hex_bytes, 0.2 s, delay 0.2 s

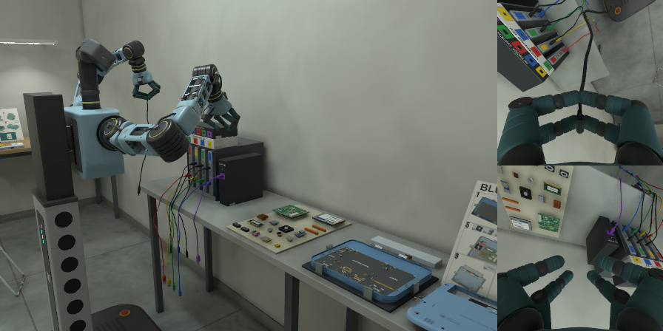R -77 202 1380, 27 85 45, -85 -1 53, 36, tips 19 -26 111, 19 26 111, -19 18 131, -19 -19 131. L -439 122 1723, 14 94 31, -98 19 -11, 0, tips 19 5 108, 19 -6 108, -19 -9 107, -19 9 107. Base. Camera 1324, 0 24 97, 100 1 0

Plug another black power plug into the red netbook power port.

800800800800800800AC580080080080080080080080080080080080092E80DA2086A865ACFFFF800800800800800800800800800800800800800800800
